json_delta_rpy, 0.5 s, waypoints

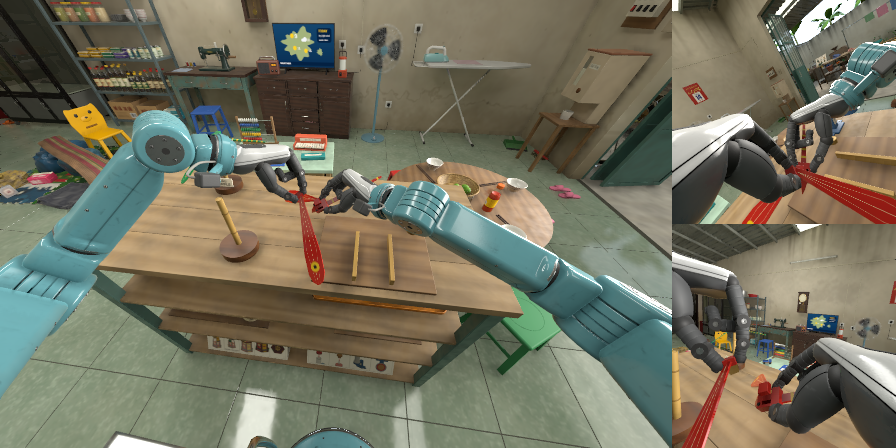R 557 97 168, 8 71 -70, 91 24 35, 7, tips 11 30 123, 21 59 125, 7 45 62. L 519 147 217, 11 -41 -90, -78 53 -34, 2, tips 15 -34 124, 16 -57 125, 6 -45 63. Base. Head 9 44. Camera 164 13 488, 71 11 -70, 16 -99 0

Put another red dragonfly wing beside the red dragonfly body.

{"right": {"position": {"x": -4.4, "y": 23.5, "z": 15.1}, "rotation": {"roll": -8.0, "pitch": 7.0, "yaw": 9.0}, "grip": 0.00, "thumb": {"thumb_x": 9.0, "thumb_y": 17.1, "thumb_z": -4.7}, "index": {"index_x": -2.5, "index_y": -16.2, "index_z": -6.2}, "middle": {"middle_x": 0.0, "middle_y": 0.1, "middle_z": 0.0}}, "left": {"position": {"x": -2.7, "y": 12.7, "z": 26.2}, "rotation": {"roll": 6.2, "pitch": -9.7, "yaw": -15.8}, "grip": 0.01, "thumb": {"thumb_x": 2.0, "thumb_y": -16.5, "thumb_z": -5.7}, "index": {"index_x": 2.5, "index_y": 15.3, "index_z": -5.9}, "middle": {"middle_x": -0.1, "middle_y": 0.6, "middle_z": 0.6}}, "base": {"forward": -0.1, "left": 0.4, "turn_left": 0.0}}
